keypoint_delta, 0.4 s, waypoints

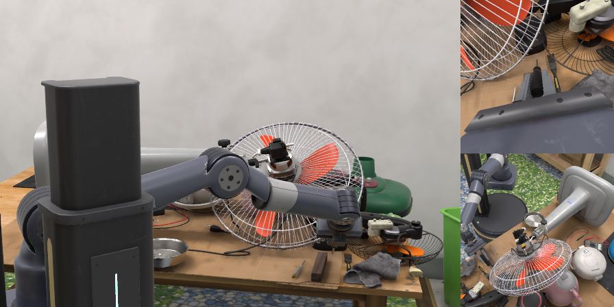R 287 610 1652, 6 65 75, 100 0 -8, 21. Camera 683, 0 22 98, 100 -1 0

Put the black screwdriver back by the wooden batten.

R498530482506489510497489510
